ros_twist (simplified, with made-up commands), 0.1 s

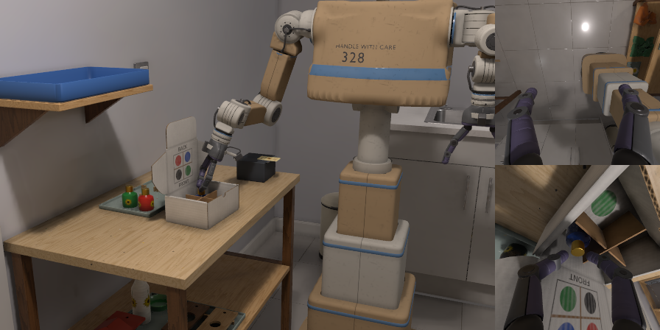R 337 -462 78, 24 -33 -91, 81 59 1, 28, tips 0 -23 146, 0 22 146. L 279 300 217, 0 0 -100, 0 -100 0, 126, tips 0 75 146, 0 -74 147. Base. Camera 1704 235 574, -89 -36 -27, -37 93 0

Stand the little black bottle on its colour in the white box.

right_twist: {linear: {x: 0.006, y: 0.002, z: 0.123}, angular: {x: 0.00, y: 0.00, z: 0.00}}
right_gripper: {position: 0.028}
right_thumb: {thumb_x: 0.000, thumb_y: 0.000, thumb_z: 0.000}
right_index: {index_x: 0.000, index_y: 0.000, index_z: 0.000}
left_twist: {linear: {x: 0.000, y: 0.000, z: 0.000}, angular: {x: 0.00, y: 0.00, z: 0.00}}
left_gripper: {position: 0.126}
left_thumb: {thumb_x: 0.000, thumb_y: 0.000, thumb_z: 0.000}
left_index: {index_x: 0.000, index_y: 0.000, index_z: 0.000}
cmd_vel: {linear: {x: 0.000, y: 0.000}, angular: {z: 0.00}}
